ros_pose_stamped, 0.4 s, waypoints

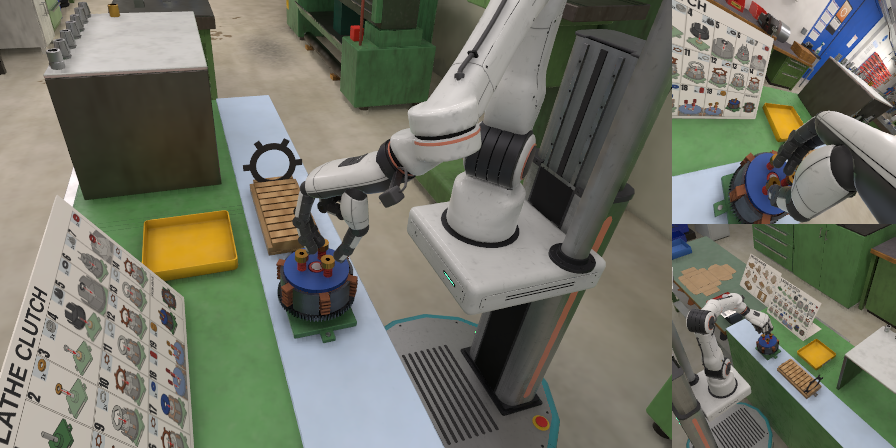R 452 117 1004, 6 -5 -100, 68 -73 8, 26, tips 21 43 177, 34 90 178, 9 90 178, -14 57 94, -31 55 85. Base. Camera 642 705 1498, -26 -77 -59, -95 30 4
pose: {position: {x: 0.4523, y: 0.1172, z: 1.0039}, orientation: {x: 0.929, y: 0.367, z: 0.019, w: 0.034}}
gripper: {position: 0.0257}
thumb: {thumb_x: 0.0214, thumb_y: 0.0432, thumb_z: 0.1765}
index: {index_x: 0.0337, index_y: 0.0902, index_z: 0.1779}
middle: {middle_x: 0.0090, middle_y: 0.0902, middle_z: 0.1781}
ring: {ring_x: -0.0139, ring_y: 0.0570, ring_z: 0.0938}
little: {little_x: -0.0307, little_y: 0.0551, little_z: 0.0848}
base: {forward: 0.0000, left: 0.0000, turn_left: 0.000}

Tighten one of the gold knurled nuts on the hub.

pose: {position: {x: 0.4515, y: 0.1171, z: 0.9805}, orientation: {x: 0.929, y: 0.367, z: 0.019, w: 0.034}}
gripper: {position: 0.0197}
thumb: {thumb_x: 0.0214, thumb_y: 0.0472, thumb_z: 0.1765}
index: {index_x: 0.0337, index_y: 0.0867, index_z: 0.1779}
middle: {middle_x: 0.0090, middle_y: 0.0862, middle_z: 0.1781}
ring: {ring_x: -0.0140, ring_y: 0.0572, ring_z: 0.0940}
little: {little_x: -0.0304, little_y: 0.0551, little_z: 0.0849}
base: {forward: -0.0001, left: 0.0002, turn_left: 0.000}
